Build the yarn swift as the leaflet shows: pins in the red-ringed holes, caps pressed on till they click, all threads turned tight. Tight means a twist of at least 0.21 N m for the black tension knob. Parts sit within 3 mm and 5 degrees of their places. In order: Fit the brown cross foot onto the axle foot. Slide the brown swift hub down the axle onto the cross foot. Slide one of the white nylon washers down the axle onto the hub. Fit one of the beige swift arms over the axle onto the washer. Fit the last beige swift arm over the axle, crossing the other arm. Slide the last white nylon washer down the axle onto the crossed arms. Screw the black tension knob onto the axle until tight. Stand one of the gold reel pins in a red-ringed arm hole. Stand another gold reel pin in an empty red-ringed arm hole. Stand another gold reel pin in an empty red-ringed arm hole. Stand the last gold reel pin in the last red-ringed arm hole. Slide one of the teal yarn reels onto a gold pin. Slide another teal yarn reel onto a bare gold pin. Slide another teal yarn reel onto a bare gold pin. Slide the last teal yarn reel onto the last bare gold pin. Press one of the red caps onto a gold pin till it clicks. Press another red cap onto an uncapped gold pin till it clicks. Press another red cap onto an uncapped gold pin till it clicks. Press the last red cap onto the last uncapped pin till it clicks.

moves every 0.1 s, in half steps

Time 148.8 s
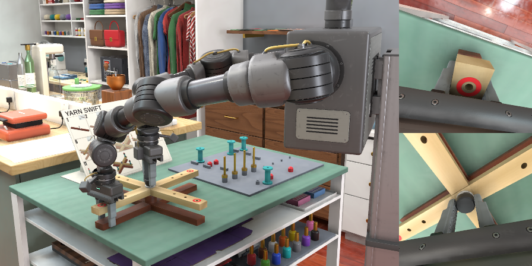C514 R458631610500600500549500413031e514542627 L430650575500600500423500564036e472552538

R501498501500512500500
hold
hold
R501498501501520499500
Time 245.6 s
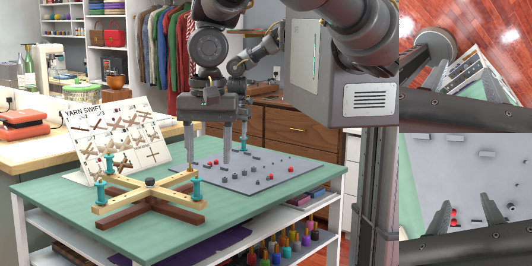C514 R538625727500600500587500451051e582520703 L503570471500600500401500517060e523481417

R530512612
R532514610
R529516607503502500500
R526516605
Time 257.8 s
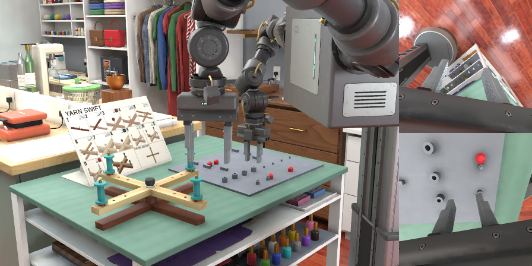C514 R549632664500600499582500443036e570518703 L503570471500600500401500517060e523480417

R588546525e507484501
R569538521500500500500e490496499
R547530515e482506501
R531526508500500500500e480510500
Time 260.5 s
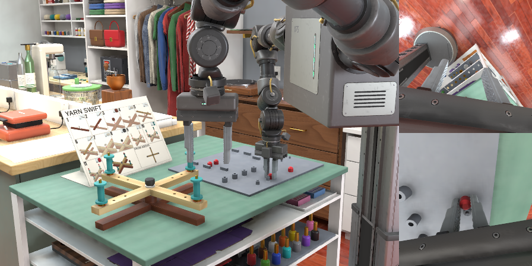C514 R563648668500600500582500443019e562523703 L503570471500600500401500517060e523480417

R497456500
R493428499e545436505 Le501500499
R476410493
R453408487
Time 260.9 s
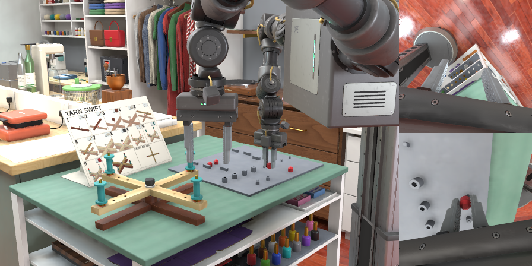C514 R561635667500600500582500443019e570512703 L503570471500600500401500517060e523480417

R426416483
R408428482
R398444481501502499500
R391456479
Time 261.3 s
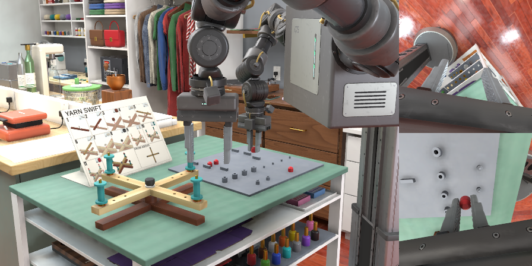C514 R545620664500600500582500442019e570508703 L503570471500600500401500517060e523480417

R385464476
R383470476
R381476475500502500500
R381480475
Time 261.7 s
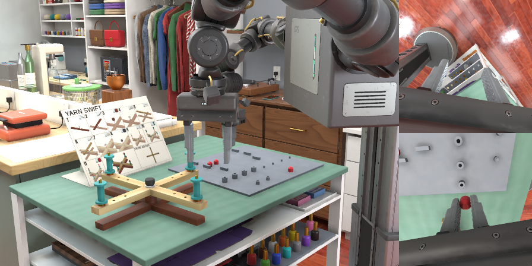C514 R522614659500600500581500442019e556518702 L503570471500600500401500517060e523480417

R383484474
R383486474e402540468
R384490472e404528464
R383490474e401506458
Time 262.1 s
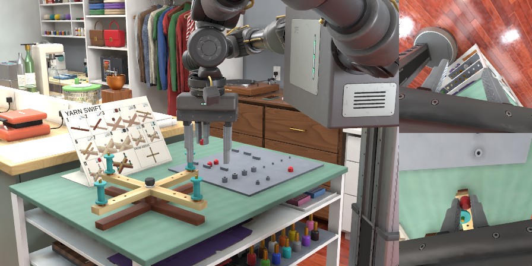C514 R498611654500600500581500441019e538527696 L503570471500600500401500517060e523480417

R383492474500502500500e402494454
R383492476e408484451
R384494475e406474444
R383494474e409466438
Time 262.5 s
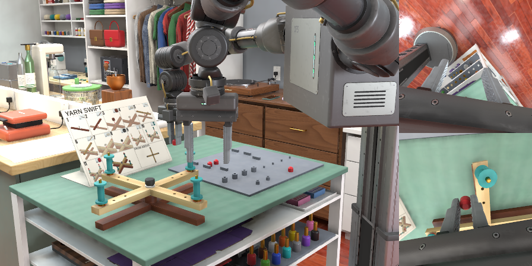C514 R474609649501600499580499441019e518524686 L503570471500600500401500517060e523480417

R384494475e411462431
R384494475e413460423
R384494475501502501500e415464413
R383494476e419478403
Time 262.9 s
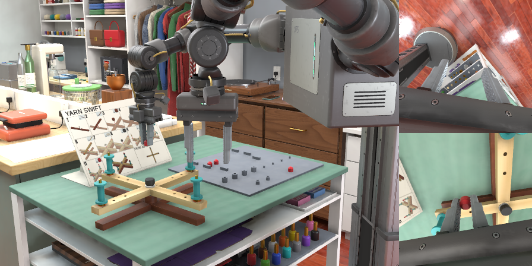C514 R451608644501600500580499440019e500516670 L503570471500600500401500517060e523480417

R385498476e423496396
R388502476
R401506478
R422508482
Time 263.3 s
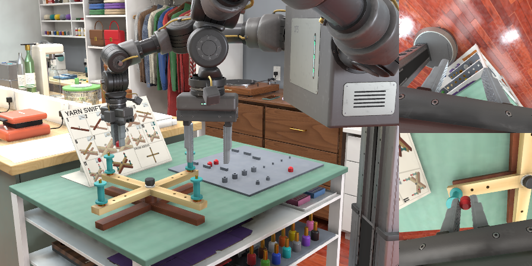C514 R428608640501600500580499440019e485517647 L503570471500600500401500517060e523480417

R445510487
R466512492
R480510494
R490508499
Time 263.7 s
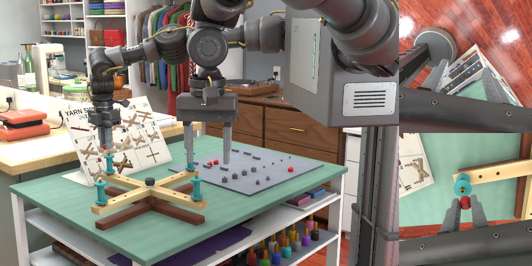C514 R419609638500600500580500440019e479524628 L503570471500600500401500517060e523480417

hold
R500504500
hold
hold
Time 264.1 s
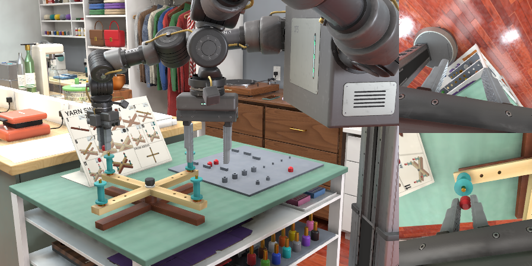C514 R419610638500600500580500440019e479525626 L503570471500600500401500517060e523480417

hold
R506502508
R511506514
R511510517
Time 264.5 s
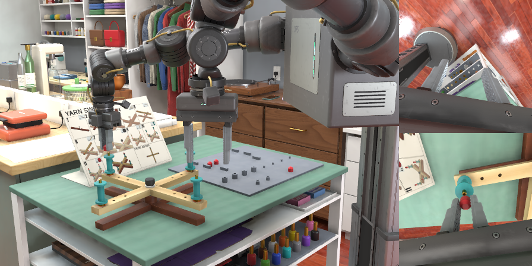C514 R420611639500600500580500440019e479525629 L503570471500600500401500517060e523480417

R510512513
R507514507
R503512503
R500510500
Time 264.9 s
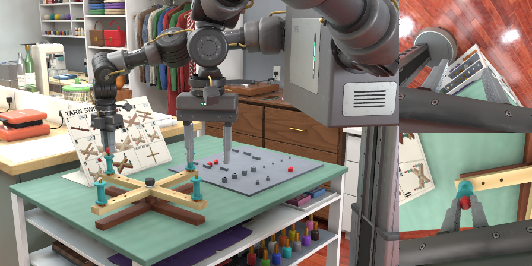C514 R421613641500600500580500440019e480526632 L503570471500600500401500517060e523480417

R500508500
hold
R500504500
R500500500
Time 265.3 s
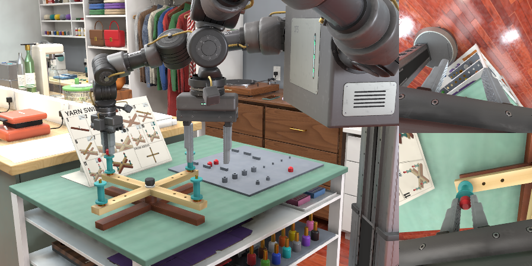C514 R421615641500600500580500440019e480527631 L503570471500600500401500517060e523480417

hold
hold
hold
R500504500
R500510500
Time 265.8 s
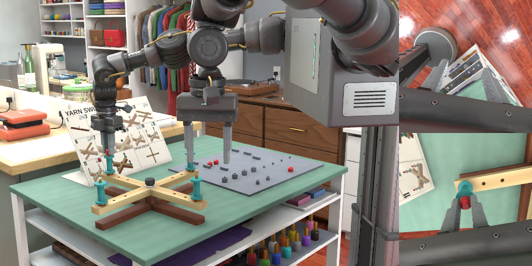C514 R421615641500600500580500440019e480527631 L503570471500600500401500517060e523480417

R500514500
R500514500
R503518500
R503522500500500500500
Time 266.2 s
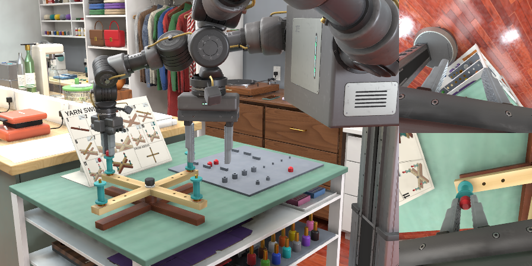C514 R421616641500600500580500440019e480529629 L503570471500600500401500517060e523480417

R501522501
R501518501
R501510501
R501502501
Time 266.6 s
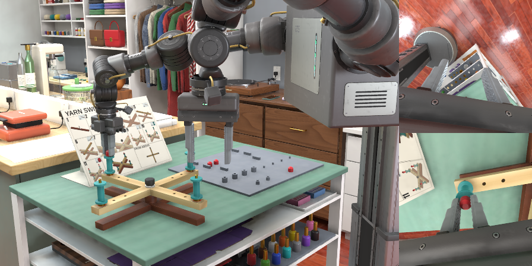C514 R421616641500600500580500440019e480528630 L503570471500600500401500517060e523480417

R501492501
R501484501500500500500
R501484499
hold
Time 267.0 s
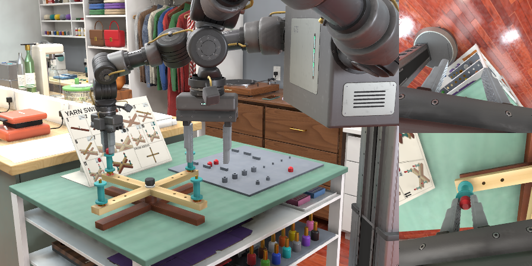C514 R421614641500600500580500440019e480526632 L503570471500600500401500517060e523480417

hold
R500500500
hold
R500502500
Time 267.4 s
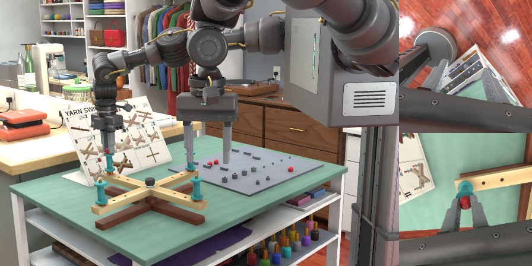C514 R421614641500600500580500440019e480526633 L503570471500600500401500517060e523480417

R500506500
R500508500
R500510500
hold
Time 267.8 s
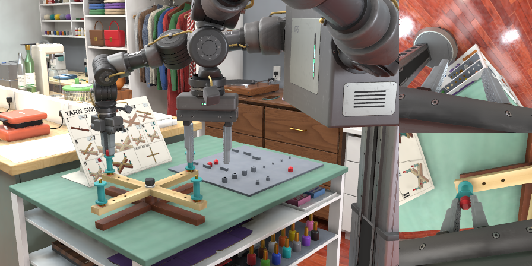C514 R421615641500600500580500440019e480527631 L503570471500600500401500517060e523480417

R501504501
R501502501500500500516
hold
hold
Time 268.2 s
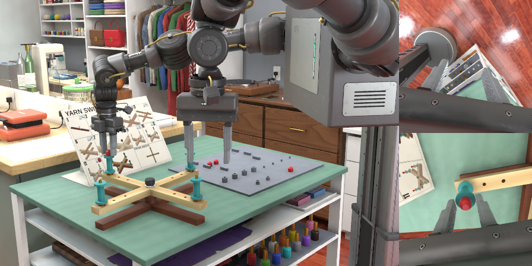C514 R421616641500600500580500440035e480528631 L503570471500600500401500517060e523480417

hold
R500492500
R500480500
R510466501
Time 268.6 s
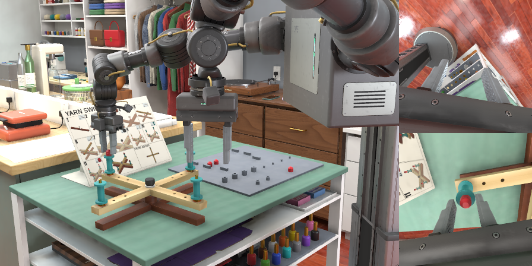C514 R421613641500600500580500440035e480526632 L503570471500600500401500517060e523480417

R527452507
R552454515
R581464527e560456636
R603482532e571460636
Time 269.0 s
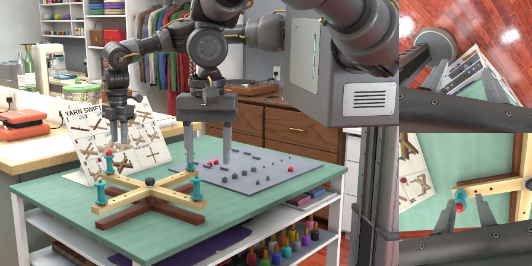C514 R433605645499600501580501440035e488517653 L503570471500600500401500517060e523480417

R615498532499502499500e577472619
R616510531e577490602
R615516529499502499500e578500592
R613520531
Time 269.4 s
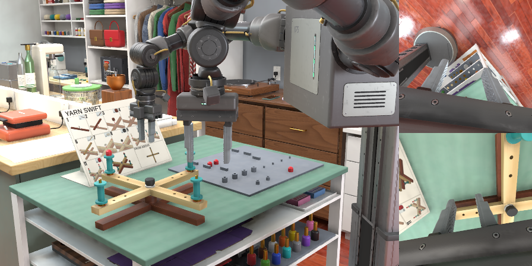C514 R453607650499600500579501439035e504514675 L503570471500600500401500517060e523480417

R613522534499502499500
R612522532
R612522532
R610522531
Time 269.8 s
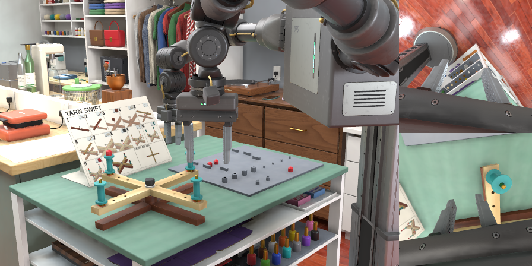C514 R478612657499600500579501438035e521517689 L503570471500600500401500517060e523480417

R610522531500502497500
R610524531
R612522532
R612522532
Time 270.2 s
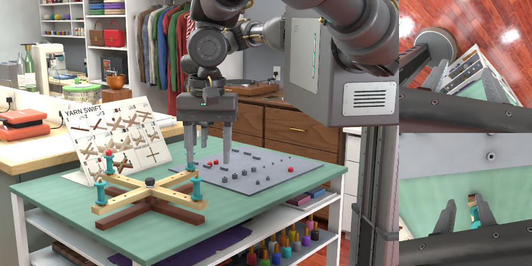C514 R501616664500600500578500438035e539519698 L503570471500600500401500517060e523480417

R609522532
R609522532500502500500
R608522531
R610524531e613496514
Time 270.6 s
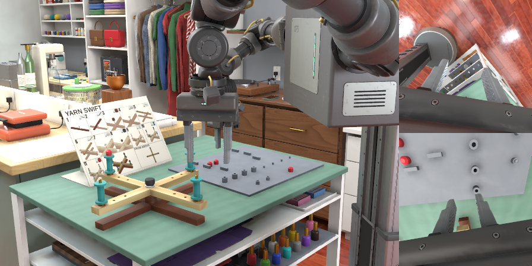C514 R523621670500600500578500437035e560519703 L503570471500600500401500517060e523480417

R610524531e615498507
R609524529500502500500
R608524531
R609526532500502500500
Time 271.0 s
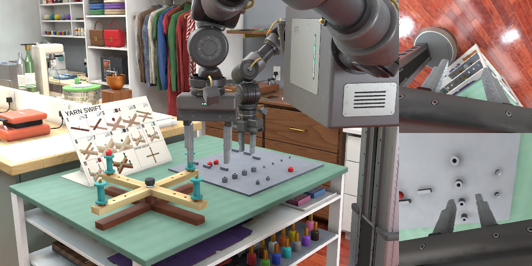C514 R545626676500600500577500436035e582517703 L503570471500600500401500517060e523480417

R608526531e607486483
R609528532e609492476
R608530531e602494471
R606532532500502500500e599500466
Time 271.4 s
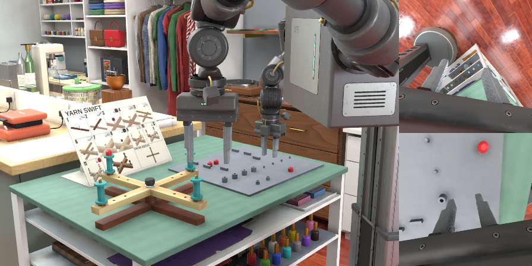C514 R567632683500600500577500436035e603515698 L503570471500600500401500517060e523480417

R599534528e595510461
R586534524e579514463
R569532518
R547526513
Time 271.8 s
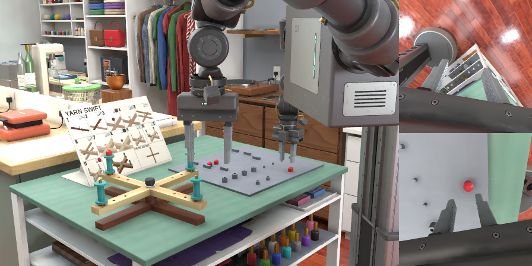C514 R583639687500600500576500435035e618517691 L503570471500600500401500517060e523480417

R528522508
R513516504
R506510503
hold
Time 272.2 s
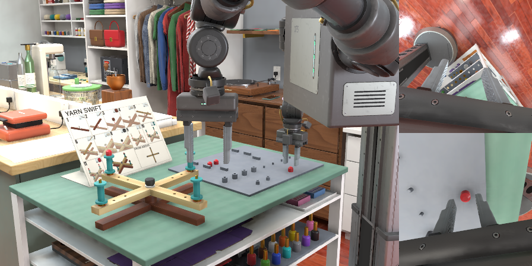C514 R586642688500600500576500435035e621520690 L503570471500600500401500517060e523480417

hold
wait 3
R497500500
hold
hold
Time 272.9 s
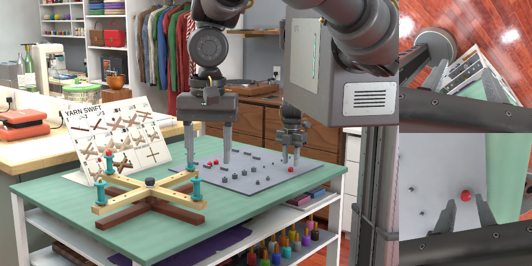C514 R586642688500600500576500435035e620520690 L503570471500600500401500517060e523480417

hold
R501506499e510514493
R501514499e520528486
R501524501499502499500e528550477
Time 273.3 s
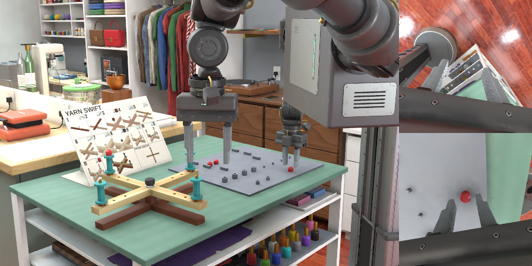C514 R586643688500600500576500435035e622522689 L503570471500600500401500517060e523480417

R501528501e535558470
R500526500e527548476
R501518499e514534483
R500510497
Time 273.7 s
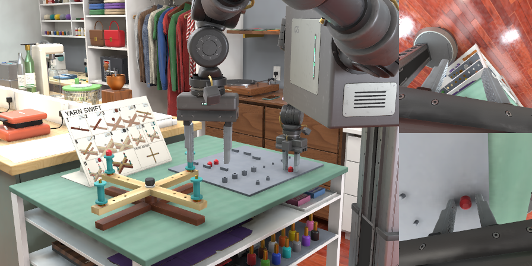C514 R586648688500600500576500435035e627532684 L503570471500600500401500517060e523480417

hold
hold
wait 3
R501500501
hold
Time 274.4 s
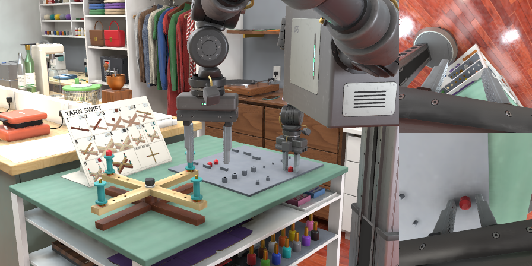C514 R586648688500600500576500435035e627533684 L503570471500600500401500517060e523480417

R501500501
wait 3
R500498500500500500465
hold
R500500500
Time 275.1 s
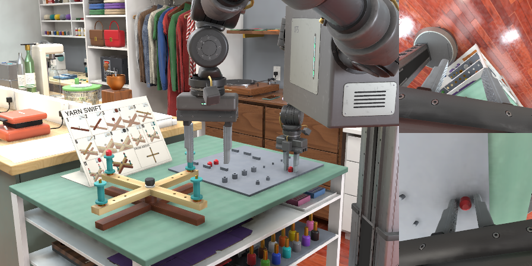C514 R586648688500600500576500435029e627532684 L503570471500600500401500517060e523480417

hold
hold
hold
R500494500
R500482500
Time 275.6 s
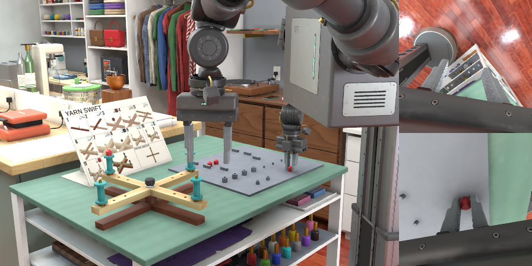C514 R586647688500600500576500435018e627532684 L503570471500600500401500517060e523480417

R497460497
R491436494
R475422489
R449418478
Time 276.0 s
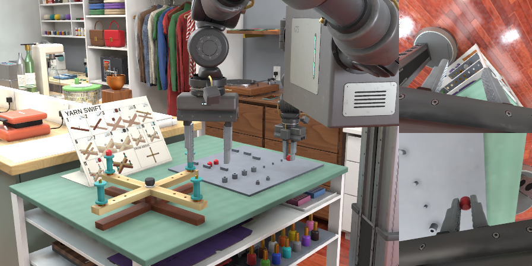C514 R583634687500600500576500435018e627523685 L503570471500600500401500517060e523480417

R425428465e453464536
R409442461
R402454459500498500500
R401460455
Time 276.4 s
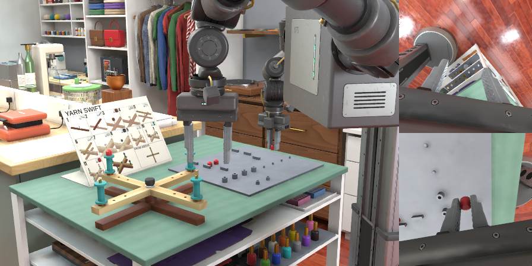C514 R565623679500600500576500435018e614517693 L503570471500600500401500517060e523480417

R398466452e384502549
R397470454e376510540
R398474455e371510533
R397476454e364508526
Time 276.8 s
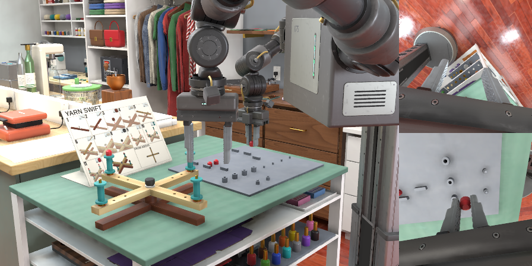C514 R544617670500600500576500435018e589518702 L503570471500600500401500517060e523480417

R397478454e360508513
R397480454
R397482454
R395482452
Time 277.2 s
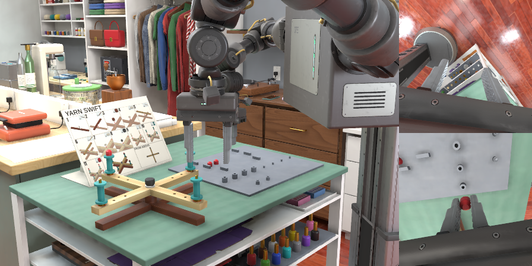C514 R526613662500600500576500435018e562519703 L503570471500600500401500517060e523480417

R395482452499498501500
R397484454
R401486455e391490465
R404488455
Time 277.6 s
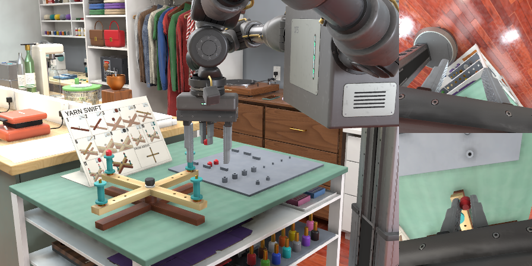C514 R502610651500600499577500436018e538519697 L503570471500600500401500517060e523480417

R414490462
R431496468
R452502478
R469506486
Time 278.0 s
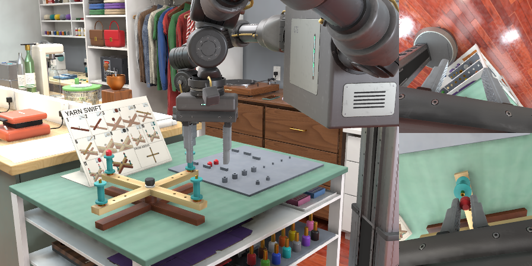C514 R489609645500600499577499436018e524518690 L503570471500600500401500517060e523480417

R483506494
R493504499
R499504499
hold
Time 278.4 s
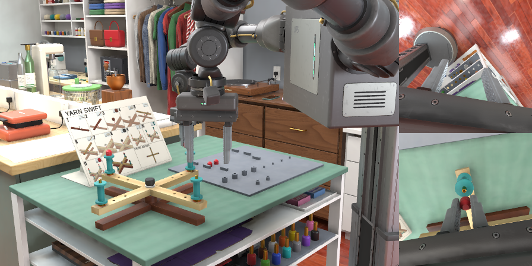C514 R488610645500600499577500436018e522518689 L503570471500600500401500517060e523480417

R500500500
hold
hold
R507502507
R513504513
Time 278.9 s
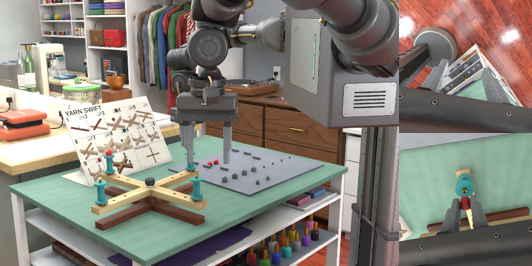C514 R488611645500600499577500436018e522518689 L503570471500600500401500517060e523480417

R514508514501500499500
R511512511
R507514507
R503514503
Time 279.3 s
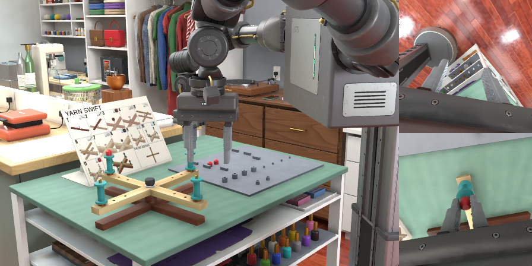C514 R490613647500600500577500436018e524519691 L503570471500600500401500517060e523480417

R500510500
R500508500
R500504500
R500502500
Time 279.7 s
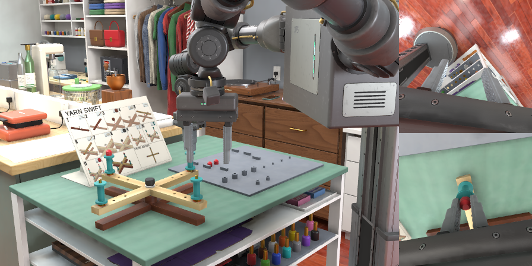C514 R490615648500600500577500436018e524520690 L503570471500600500401500517060e523480417

hold
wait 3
R500500497
hold
hold
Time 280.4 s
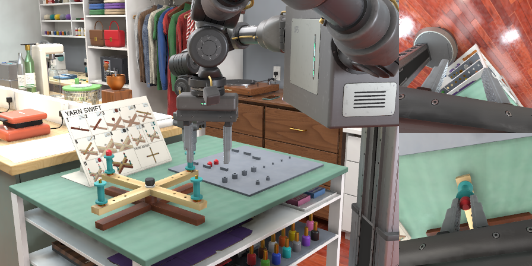C514 R490615647500600500577500436018e524520690 L503570471500600500401500517060e523480417

hold
R500504500
R501508501
R500512500
R500516500
